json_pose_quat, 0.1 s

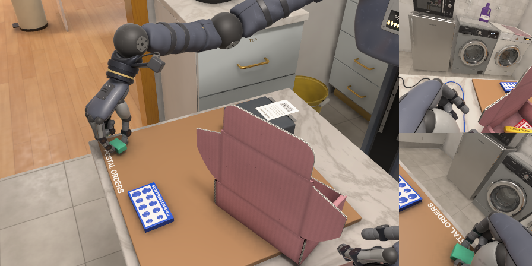R 729 -331 35, 0 17 -99, 100 1 0, 9, tips 15 29 124, 15 63 125, 7 44 71, -10 40 63, -21 39 57. L 693 184 150, -18 -72 -67, -97 23 1, 16, tips 15 -25 124, 15 -68 126, 7 -44 74, -10 -40 66, -21 -39 59. Base. Camera 1041 251 574, -54 -56 -63, -71 71 -2
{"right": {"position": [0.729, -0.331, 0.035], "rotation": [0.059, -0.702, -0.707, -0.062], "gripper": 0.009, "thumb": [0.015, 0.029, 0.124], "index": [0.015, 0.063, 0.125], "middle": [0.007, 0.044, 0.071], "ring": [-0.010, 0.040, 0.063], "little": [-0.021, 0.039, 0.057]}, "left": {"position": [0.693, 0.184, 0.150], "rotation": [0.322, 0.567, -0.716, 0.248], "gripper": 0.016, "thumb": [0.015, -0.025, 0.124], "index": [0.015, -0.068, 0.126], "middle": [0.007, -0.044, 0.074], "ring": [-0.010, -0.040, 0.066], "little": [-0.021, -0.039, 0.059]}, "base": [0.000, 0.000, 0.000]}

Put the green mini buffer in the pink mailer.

{"right": {"position": [0.716, -0.310, 0.056], "rotation": [0.064, -0.696, -0.712, -0.061], "gripper": 0.000, "thumb": [0.016, 0.038, 0.121], "index": [0.017, 0.054, 0.122], "middle": [0.007, 0.044, 0.068], "ring": [-0.010, 0.040, 0.060], "little": [-0.020, 0.040, 0.054]}, "left": {"position": [0.692, 0.184, 0.150], "thumb": [0.015, -0.026, 0.124], "index": [0.015, -0.067, 0.126]}}
